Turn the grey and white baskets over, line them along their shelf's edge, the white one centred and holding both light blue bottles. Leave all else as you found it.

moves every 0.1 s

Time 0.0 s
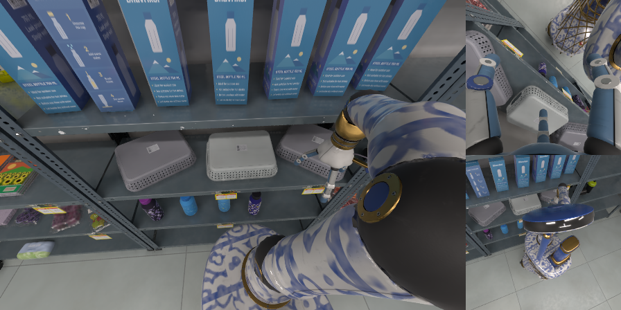C548 R570620330501600500405501468142t500418647i571541647m429541647e536534260

hold
B498501499
B494505495
B489511491
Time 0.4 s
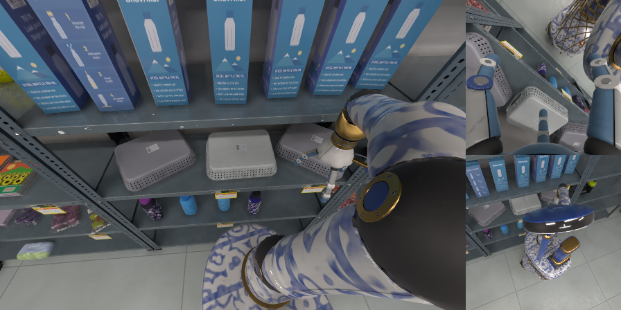C548 R570620330501600500405500468142t500418647i571541647m429541647e536534260

B484516486
B478520482
B474524478
B471528475
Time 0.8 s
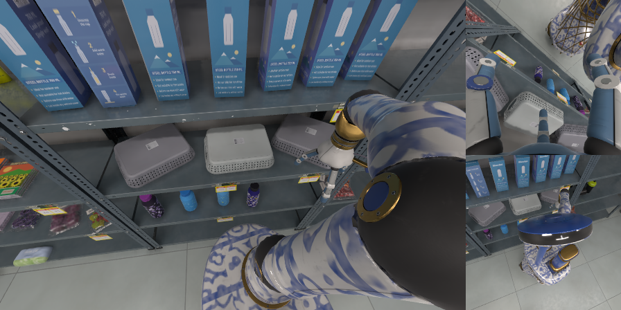C548 R570620330501600500405501468142t500418647i571541647m429541647e537534262

B468531473
B466533472
B466533471
B466532471
